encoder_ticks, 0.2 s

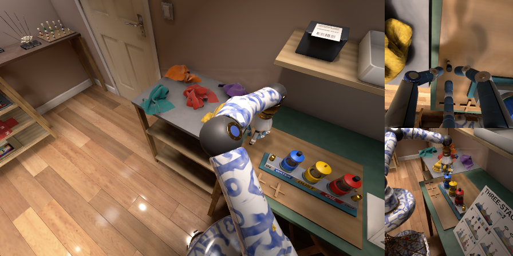R joints -64 60 -72 90 59 75 97, 532 192 62, 0 -1 -100, -40 -92 1, 27, tips 0 -21 146, 19 10 147, -19 10 146. Torso joints 463. Base. Camera 4 192 682, 53 34 -78, 54 -84 0
1316,2735,1225,3071,2716,2899,3151,27,0,-21,146,19,10,147,-19,10,146,463,0,0,2048

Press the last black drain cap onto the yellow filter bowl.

1315,2741,1225,3076,2724,2895,3146,26,0,-21,146,18,10,147,-19,10,146,463,0,0,2048
